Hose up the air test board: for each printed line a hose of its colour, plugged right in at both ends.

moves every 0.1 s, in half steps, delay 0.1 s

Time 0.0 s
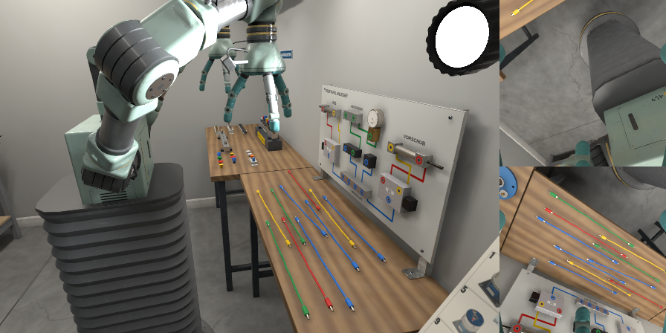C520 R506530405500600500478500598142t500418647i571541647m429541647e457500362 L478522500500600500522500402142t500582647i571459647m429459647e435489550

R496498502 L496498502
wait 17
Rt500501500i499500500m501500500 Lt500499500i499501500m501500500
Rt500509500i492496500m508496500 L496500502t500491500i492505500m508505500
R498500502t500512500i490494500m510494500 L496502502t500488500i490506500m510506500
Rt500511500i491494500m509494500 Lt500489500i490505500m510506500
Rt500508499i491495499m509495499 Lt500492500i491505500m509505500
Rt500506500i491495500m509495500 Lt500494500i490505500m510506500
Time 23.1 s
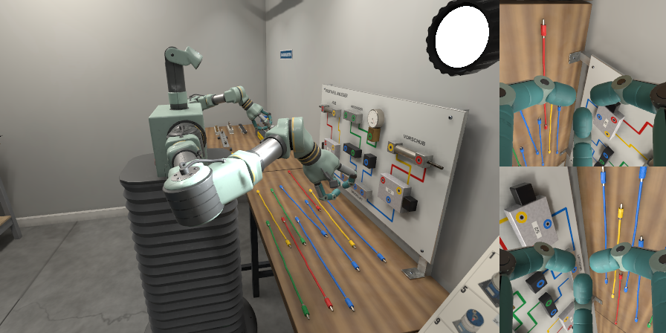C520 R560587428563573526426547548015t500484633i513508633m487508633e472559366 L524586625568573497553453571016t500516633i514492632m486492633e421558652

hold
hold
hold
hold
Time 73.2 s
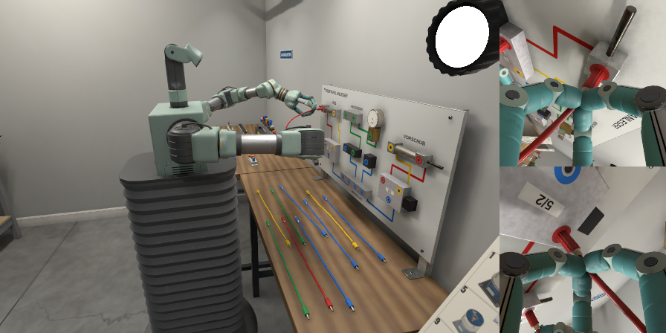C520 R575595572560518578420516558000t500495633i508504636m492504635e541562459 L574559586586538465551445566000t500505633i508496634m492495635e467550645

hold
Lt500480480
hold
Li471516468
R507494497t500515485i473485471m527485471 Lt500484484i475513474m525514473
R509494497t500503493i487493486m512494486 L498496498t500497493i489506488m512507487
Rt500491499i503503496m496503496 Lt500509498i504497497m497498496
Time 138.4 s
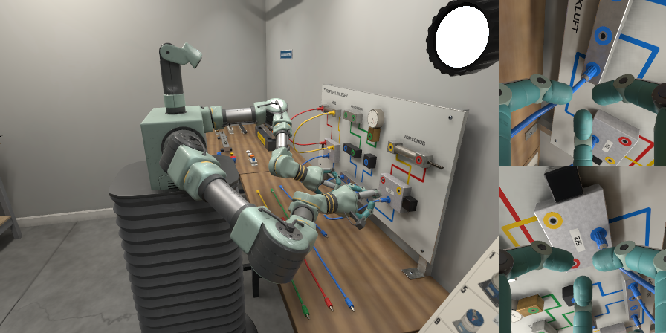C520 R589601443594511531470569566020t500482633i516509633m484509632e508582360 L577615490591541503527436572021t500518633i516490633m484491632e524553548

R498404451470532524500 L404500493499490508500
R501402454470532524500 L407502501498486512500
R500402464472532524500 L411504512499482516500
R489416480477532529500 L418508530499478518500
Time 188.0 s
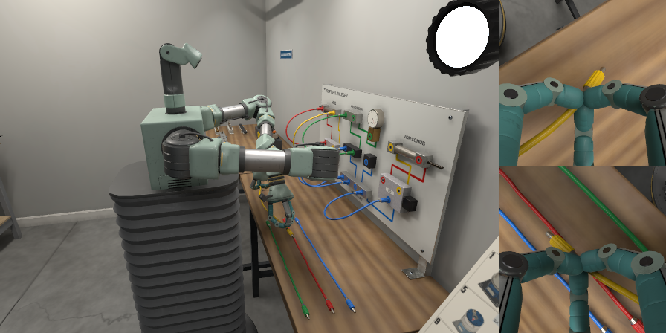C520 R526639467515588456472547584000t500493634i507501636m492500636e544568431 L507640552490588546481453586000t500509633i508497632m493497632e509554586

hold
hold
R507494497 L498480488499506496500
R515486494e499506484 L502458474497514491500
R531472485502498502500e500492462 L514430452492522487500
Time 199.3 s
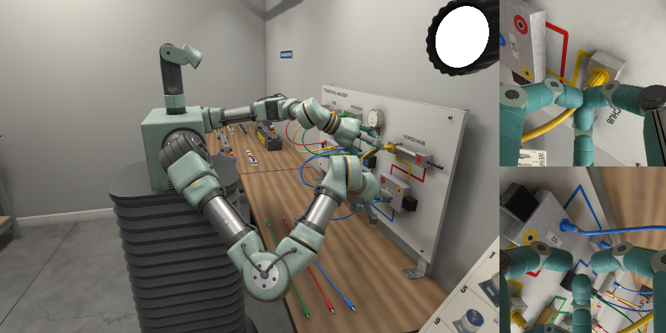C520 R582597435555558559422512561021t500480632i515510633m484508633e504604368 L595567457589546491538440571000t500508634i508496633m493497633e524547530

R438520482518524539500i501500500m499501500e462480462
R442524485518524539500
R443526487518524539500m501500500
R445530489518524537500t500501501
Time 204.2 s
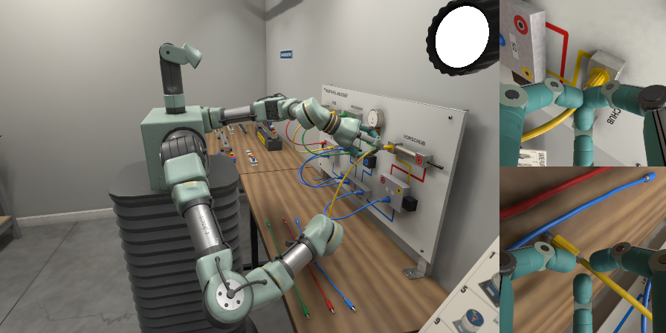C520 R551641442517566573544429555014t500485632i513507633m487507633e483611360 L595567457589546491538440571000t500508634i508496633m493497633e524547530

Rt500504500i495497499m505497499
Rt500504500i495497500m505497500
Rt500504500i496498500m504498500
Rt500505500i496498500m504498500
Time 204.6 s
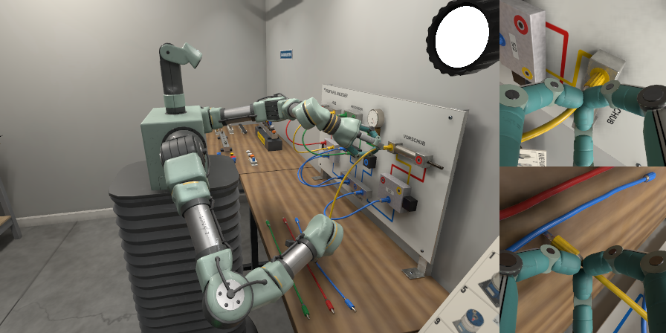C520 R551641442517566573544429555003t500489632i508504633m492504633e483611360 L595567457589546491538440571000t500508634i508496633m493497633e524547530

Rt500505500i495497499m505497499
Rt500505500i494497499m506497499
Rt500506499i493496498
Rt500507499i497498498m503499498
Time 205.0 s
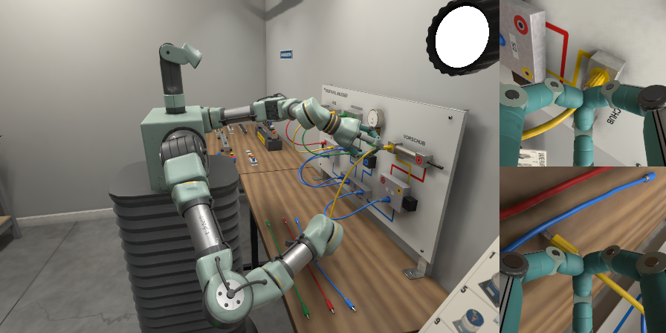C520 R551641442517566573544429555000t500493634i507504636m493504635e483611360 L595567457589546491538440571000t500508634i508496633m493497633e524547530

Rt500504497i493496495m507496495
Rt500511491i484490486m516491486
Rt500517484i475485474m524485475
Rt500522479i471483465m529483466
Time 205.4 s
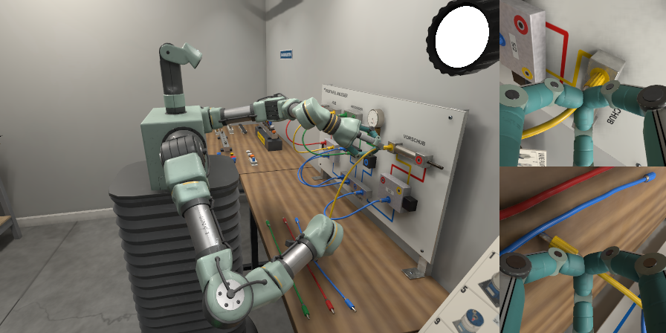C520 R551641442517566573544429555000t500495634i506504635m494504635e483611360 L595567457589546491538440571000t500508634i508496633m493497633e524547530

Ri471483465
hold
hold
hold
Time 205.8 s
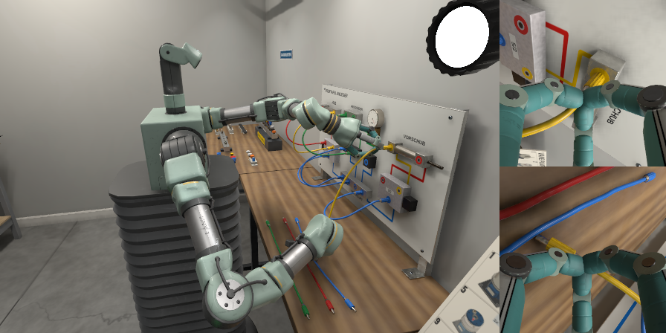C520 R551641442517566573544429555000t500495634i506503635m494503635e483611360 L595567457589546491538440571000t500508634i508496633m493497633e524547530

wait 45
Rt500517483i476487473m524487474
Rt500503493i491496488m509496489
Rt500490499i506504497m494504497
Rt500488500i511506499m490506499
Ri510505501
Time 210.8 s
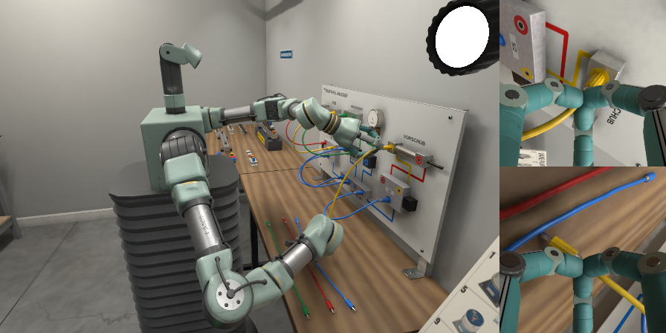C520 R551641442517567573544429555002t500490631i507504631m493504631e483611360 L595567457589546491538440571000t500508634i508496633m493497633e524547530

hold
hold
hold
R498496502
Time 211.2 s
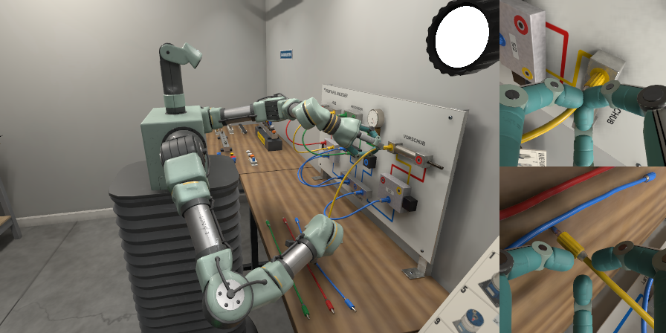C520 R551641442517566573544429555019t500482633i516509633m485509633e483611360 L595567457589546491538440571000t500508634i508496633m493497633e524547530

R498494502496498501500
R498492502491496505500
R500488502483494507500
R500486502478494511500
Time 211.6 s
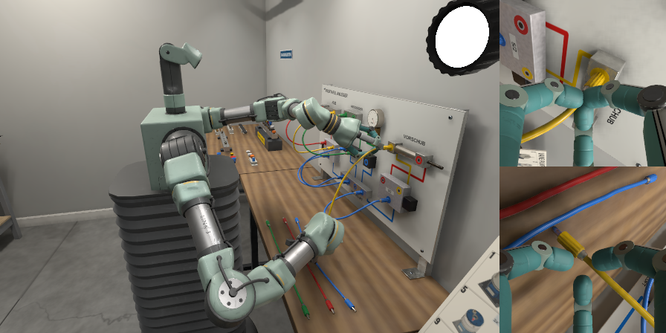C520 R551641442515569571544431557020t500482633i516509633m485509633e484610360 L595567457589546491538440571000t500508634i508496633m493497633e524547530

R500484502474494512500
R500486502476494512500
R500488502482496509500
R500492500489496504500
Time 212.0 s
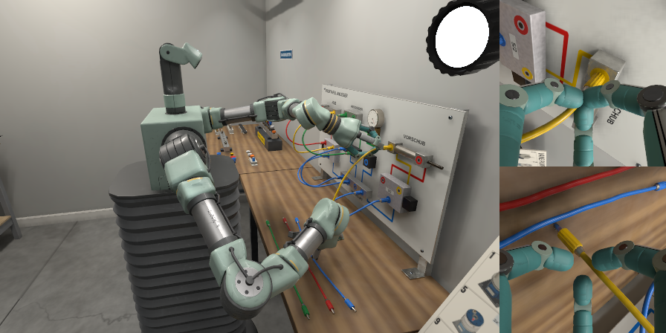C520 R551639442508578562546442568020t500482633i516509633m485509633e492605361 L595567457589546491538440571000t500508634i508496633m493497633e524547530

hold
hold
R498496502498500500500
hold
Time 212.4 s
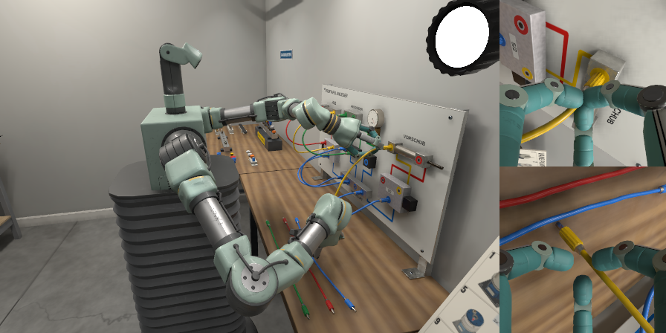C520 R551639442506580559546445570020t500482633i516509633m485509633e495604362 L595567457589546491538440571000t500508634i508496633m493497633e524547530

hold
hold
hold
R495496507
R494496513
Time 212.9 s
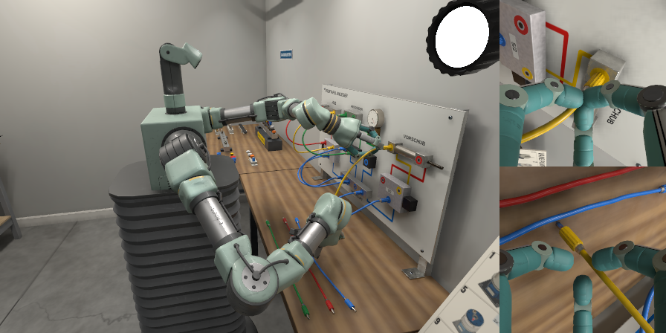C520 R551639442506581559546445570020t500482633i516509633m485509633e495604362 L595567457589546491538440571000t500508634i508496633m493497633e524547530

R494496515
R496496514
R496496510
hold
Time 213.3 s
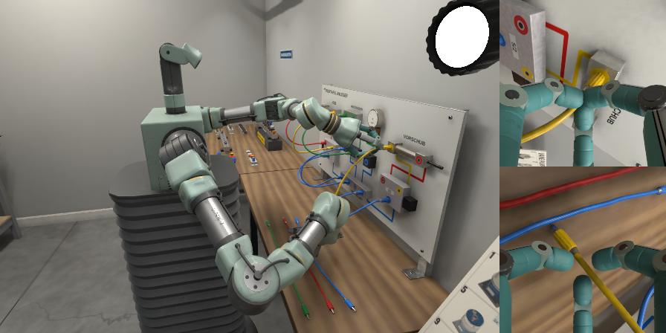C520 R551639444506581559546445570020t500482633i516509633m485509633e496604362 L595567457589546491538440571000t500508634i508496633m493497633e524547530

hold
hold
Rt500505500i496498500m504498500
Rt500506500i495498500
Ri495498500m504497500
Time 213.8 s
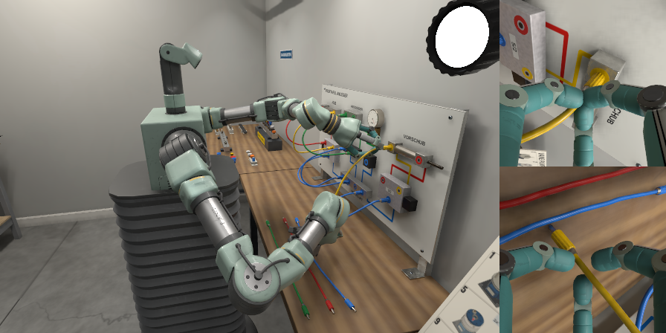C520 R551639444506581559546445570016t500485633i514508633m486508633e496604363 L595567457589546491538440571000t500508634i508496633m493497633e524547530

Rt500505500i495497500m505497500
Rt500505500i495497500
Rt500505500i495497500m505497500
Rt500506499i495497499m505497499
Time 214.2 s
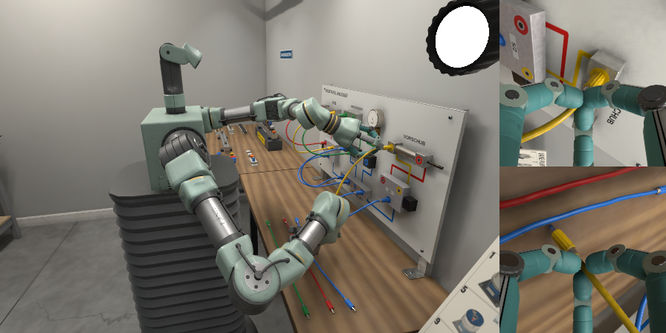C520 R551639444506581559546445570006t500490634i509506634m490506634e496604363 L595567457589546491538440571000t500508634i508496633m493497633e524547530

Rt500507499i498499499m506497499
Rt500503498i497498498m503499498
Rt500511491i486491489m514492489
Rt500519483i476486477m523486477
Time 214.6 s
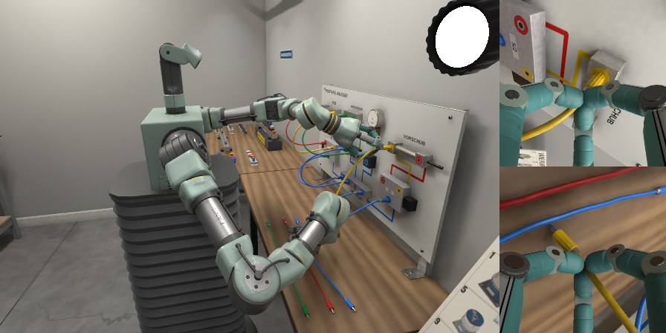C520 R551639444506581559546445570004t500492635i510506635m491506635e496604363 L595567457589546491538440571000t500508634i508496633m493497633e524547530

Rt500524478i471483468m528484469
Rt500522479
Ri472484470m527485471
hold
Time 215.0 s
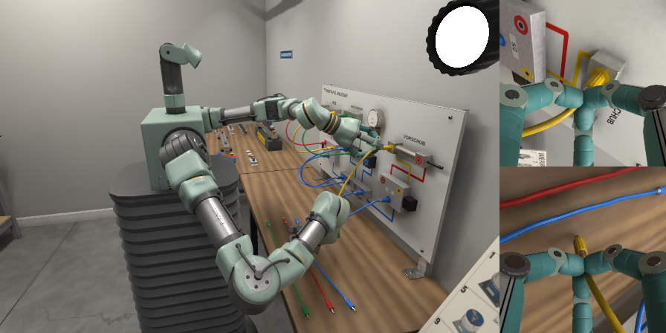C520 R551639444506581559546445570000t500494634i508504633m492504633e496604363 L595567457589546491538440571000t500508634i508496633m493497633e524547530

hold
hold
hold
R490476498500502498500
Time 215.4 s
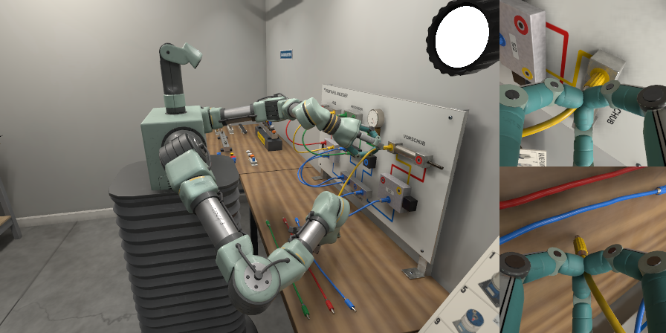C520 R551639444506581559546445570000t500494634i508504633m492504633e496604363 L595567457589546491538440571000t500508634i508496633m493497633e524547530

R485454492497504493500e496482485
R478426482495508481500
R478412474493510470500
R491414470494506461500
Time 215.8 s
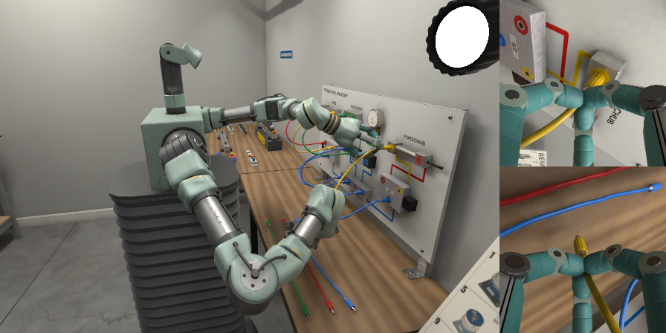C520 R549632442512581557544444570000t500494634i508504633m492504633e495602360 L595567457589546491538440571000t500508634i508496633m493497633e524547530

R511426469495500455500
R531444472495492453500 Lt500478479
R546456475493490452500
R554466478493488452500e489522506
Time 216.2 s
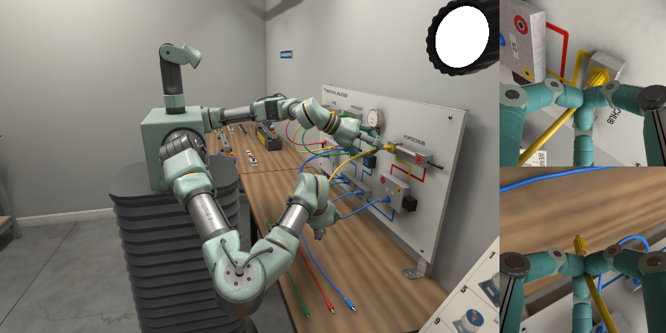C520 R552620437532577555530436571000t500494634i508504633m492504633e490595354 L595567457589546491538440571000t500508634i508496633m493497633e524547530

R560470481491490452500e492532513 Li472515470
R559474483489492454500e495538517
R559474483485494453500e499538520
R555476486483498455500
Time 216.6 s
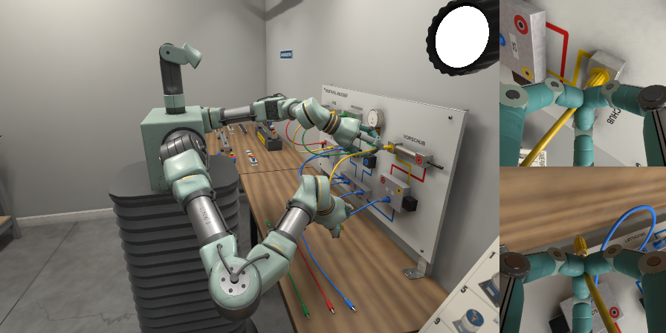C520 R562616434548569555508435575000t500494634i508504633m492504633e488599355 L595567457588546491538440571000t500508635i507497633m493497634e524547530

R550476490481500454500
R544476493479504456500 Li472515469
R537476496477506456500
R533474499474506457500
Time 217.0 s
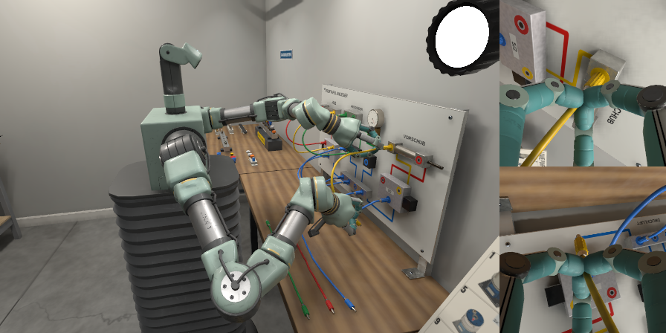C520 R572612432564560548492443582000t500494634i508504633m492504633e488604358 L595567457588546491538440571000t500508635i507497633m493497634e524547530

R528472502472508459500
R525468508472506459500
R520466511472506459500
R518464515472506459500e511546544
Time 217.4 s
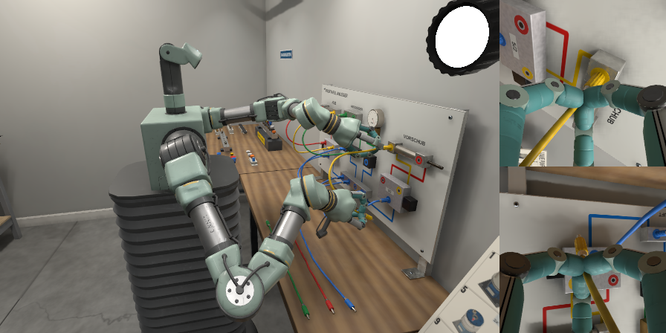C520 R577608432579549537484458589000t500494634i508504633m492504633e489610363 L595567457588546491538440571000t500508635i507497633m493497634e524547530

R517462519472504459500e511546546
R519460523474500457500
R520460525474498457500
R526464526477496456500
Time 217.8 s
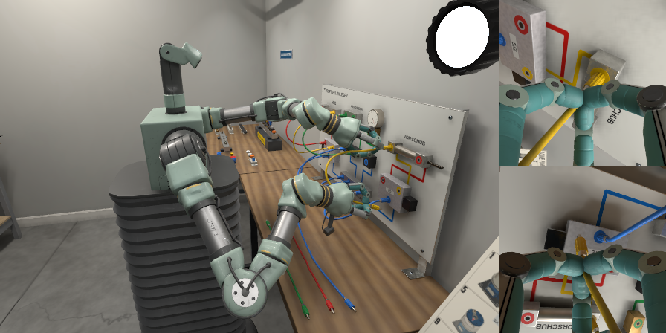C520 R581602434589535530477477595000t500494634i508504633m492504633e491617370 L595567457588546491538440571000t500508635i507497633m493497634e524547530

R532468525481494456500
R533476521484494461500
R532482517487494466500
R524490512490496474500
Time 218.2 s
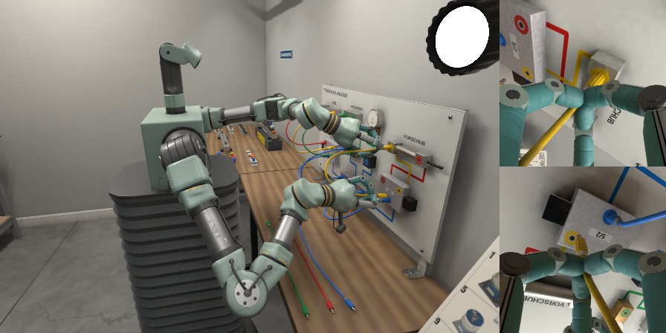C520 R587597438594516530471493595000t500494634i508504633m492504633e491621374 L595567457588546491538440571000t500508635i507497633m493497634e524547530

R517492509493498481500
R509494506496498489500
hold
hold
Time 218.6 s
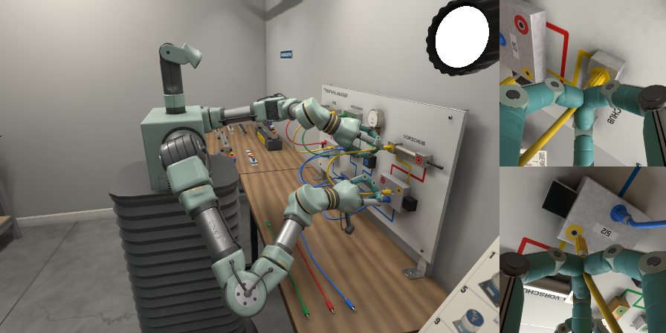C520 R590596439595508531469499595000t500494634i508504633m492504633e490624377 L595567457588546491538440571000t500508635i507497633m493497634e524547530

hold
hold
hold
R501498496
R506498491
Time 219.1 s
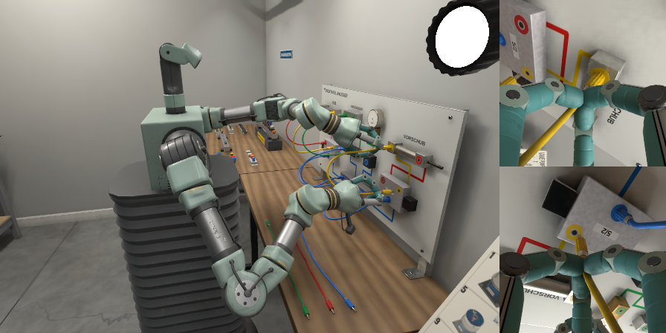C520 R590596439595507531469500595000t500494634i508504633m492504633e490623376 L595567457588546491538440571000t500508635i507497633m493497634e524547530

R509496491
R509494497
R508492503
R507494507
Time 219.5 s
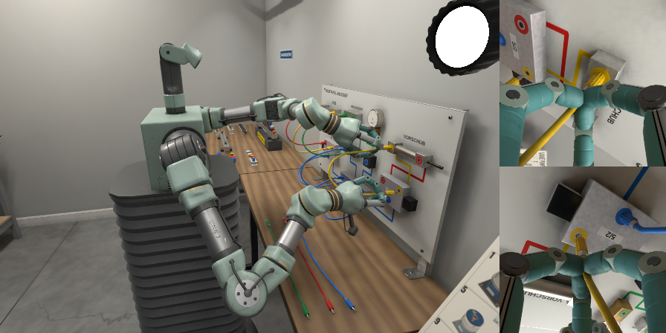C520 R592596438595507531469499595000t500494634i508504633m492504633e491622376 L595567457588546491538440571000t500508635i507497633m493497634e524547530

R507498507501502496500
R509500506501504492500
R511504506502504490500
R511504506500504490500
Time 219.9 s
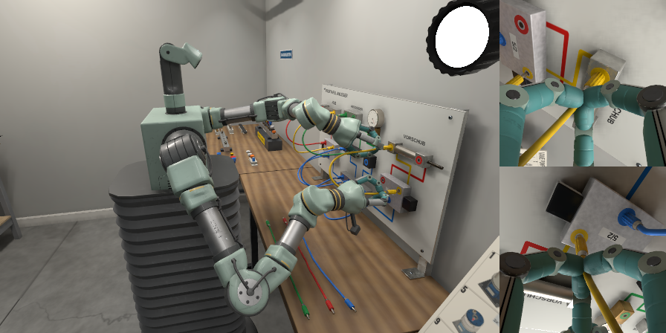C520 R593596439595506531469500595000t500494634i508504633m492504633e492623377 L595567457588546491538440571000t500508635i507497633m493497634e524547530

R509502506
R508500503501502496500 Lm528515468
hold
Lt500477478
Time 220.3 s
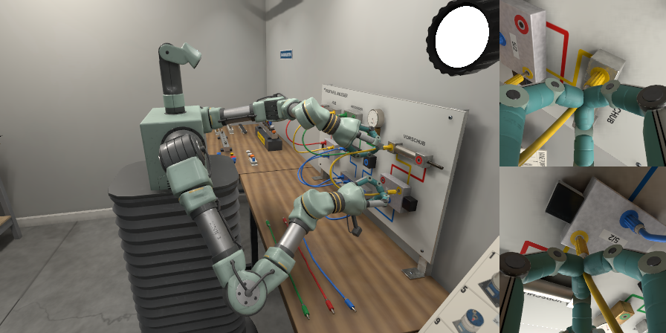C520 R594596439596501529471501596000t500494633i508504633m492504632e491626380 L595567457589546491538440571000t500508635i507497633m493498634e524547530

R506498503
hold
R512498504
R519496505
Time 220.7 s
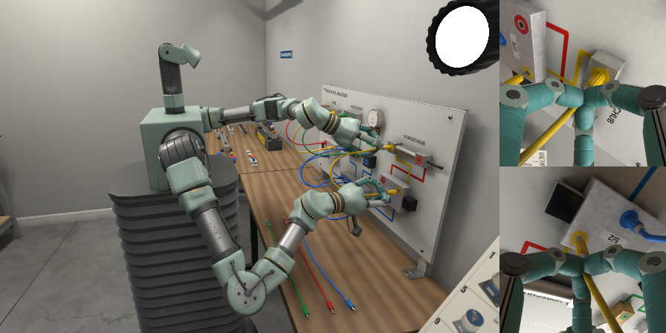C520 R594596439596501529471500596000t500494633i508504633m492504632e491626381 L595567457589546491538440571000t500508635i507497634m493498634e524547530

R531496507
R541498507
R548500506
R548500504 L496498501
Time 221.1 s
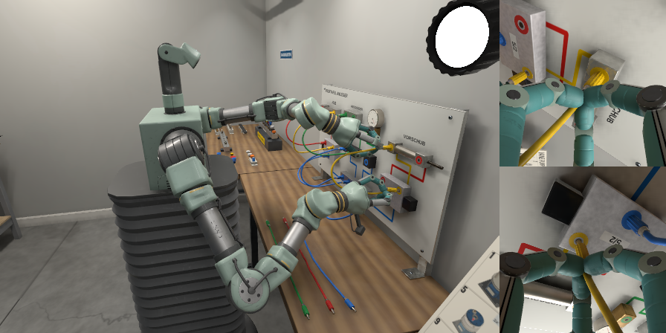C520 R597596441595501530470500595000t500494633i508505632m492504632e493626382 L595567457589546491538440571000t500508635i507497634m493498634e524547530

R542498505i472484472
R536496506t500521481m527485473
Lt500477477m529515467
hold
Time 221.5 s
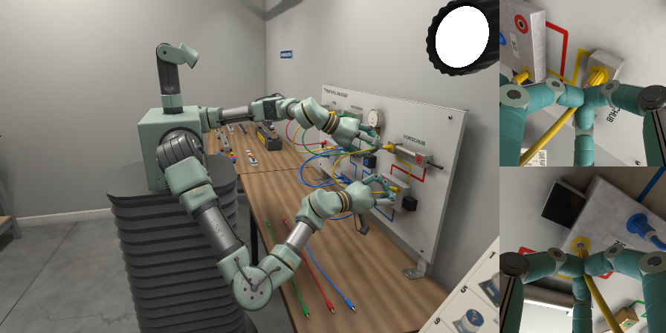C520 R599596441595500530470500595000t500495632i508505632m492504631e495625383 L595567457589545491538440571000t500508635i507497634m493498634e524547530

hold
Li471515468
R533504499i472484474
Lt500476477
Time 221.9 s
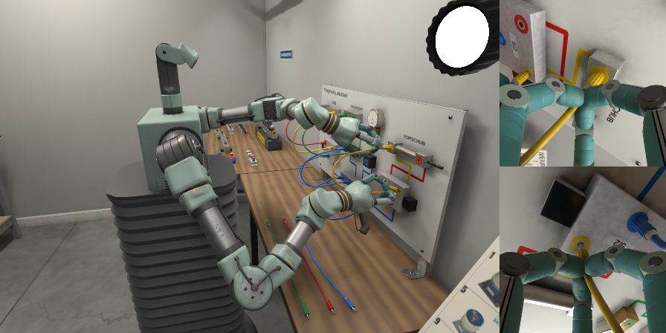C520 R600595441595500531469500595000t500495632i508505631m492505631e496625383 L595567457589545491538440571000t500508636i507497634m493498634e524547530

R526504500
R514504498 Lt500476476i471515467
R511508496
R527508496 Lt500476476
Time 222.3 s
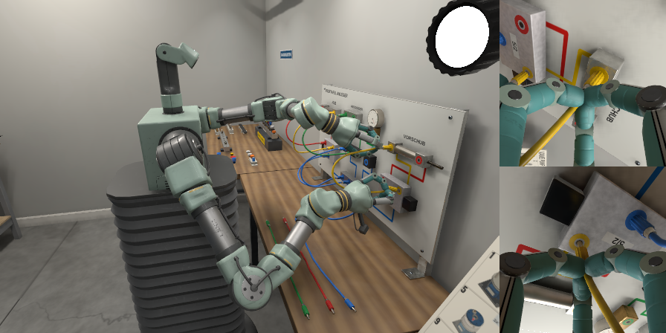C520 R599596441595500530470500595000t500495632i508505631m492504631e495625383 L595567457589545491538440571000t500508636i507497634m493498635e524547530

R536502502
R538504500
R538504500
R538506500
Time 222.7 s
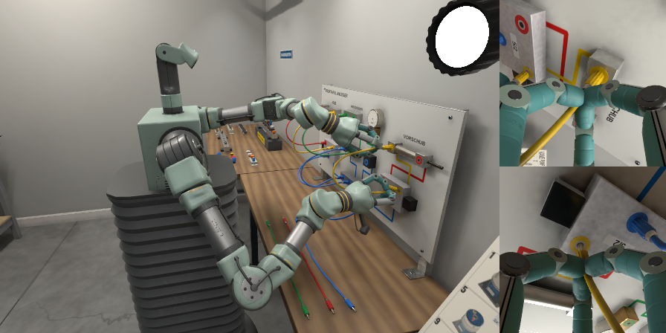C520 R600595441595499531469500595000t500495632i508505631m492505631e495625383 L594567457589545491538440571000t500508636i507497635m493498635e524547530

Lm530515466
hold
Rt500519483m527484475
hold
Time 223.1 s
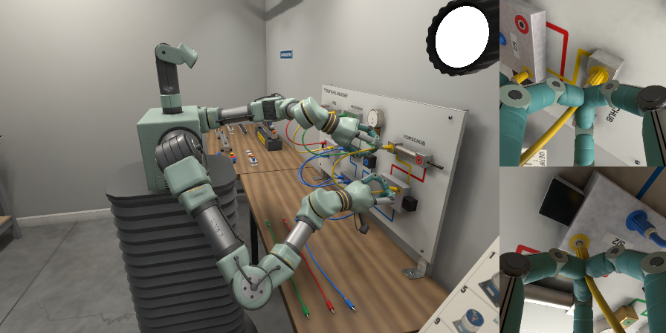C520 R599595441595499531469500595001t500496631i508506630m492506630e496625383 L594567457589545491538440571000t500508636i507498635m493498635e524547530

Lt500475475m530515465
R529508496t500519484i473483475
R517510493m527483476
R523510494
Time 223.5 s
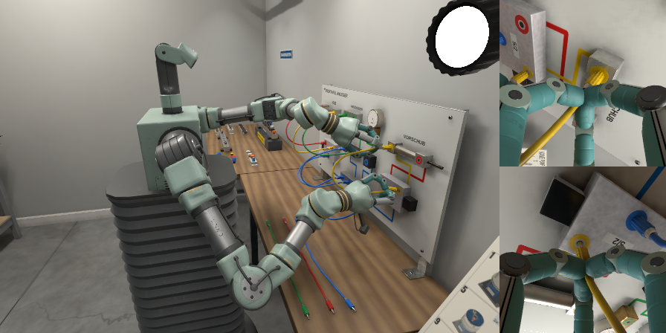C520 R599595441595500531469500595001t500496631i508506630m492506630e496625383 L594567457589545491538440571000t500508636i507497635m493498635e524547530

R541510496
R549510498
hold
hold
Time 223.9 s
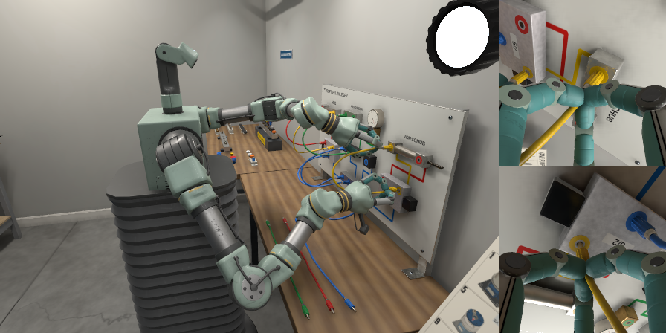C520 R599596441595500531469500595001t500496631i508506630m492506630e495625382 L594567457589545491538440571000t500508636i507497635m493498635e524547530

Li470516466
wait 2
R528512492
R518516489
R528518488
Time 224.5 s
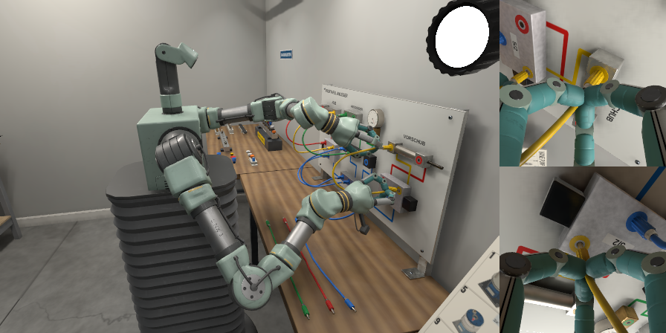C520 R599596441595499531469500595001t500496631i508506630m492507630e495625382 L594567457589545491538440571000t500508637i507498635m493498635e524547530

R541512496
R538504504t500520483
R534502505
hold
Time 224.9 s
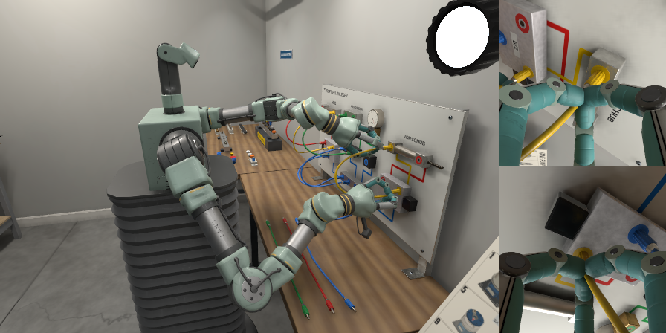C520 R601598439595500530470500595000t500495631i508506630m492506630e495625382 L594567457589545491538440571000t500508637i507498635m493498635e524547530

hold
hold
hold
R510500502
R494500499
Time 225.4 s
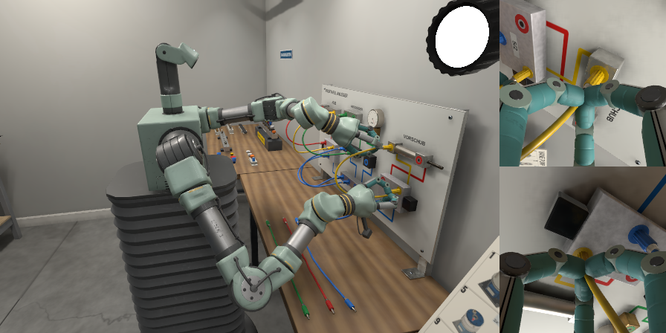C520 R601598439595500530470500595000t500495631i508506630m492506630e495625382 L594567457589545491538440571000t500508637i507498635m493498635e524547530

R482498499
R480498499
R480498501t500520482m526483474
R484498499i472484472
